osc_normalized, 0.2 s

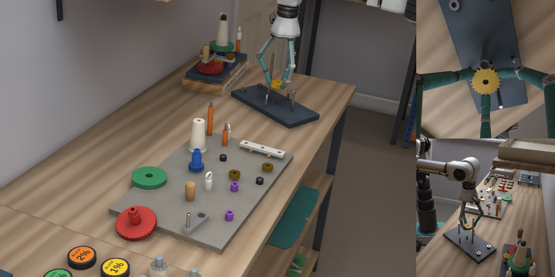R 401 -676 97, 1 0 -100, -100 2 -1, 37, tips 0 -25 198, 21 12 199, -22 13 199. Base. Camera 450 929 746, 8 -88 -47, -99 -12 6

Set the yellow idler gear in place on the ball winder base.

[-0.005, -0.012, -0.111, 0.000, 0.000, 0.000, 0.75, 0.000, 0.000, 0.000, 0.000, 0.000, 0.000, 0.000, 0.000, 0.000, 0.000, 0.000, 0.000]
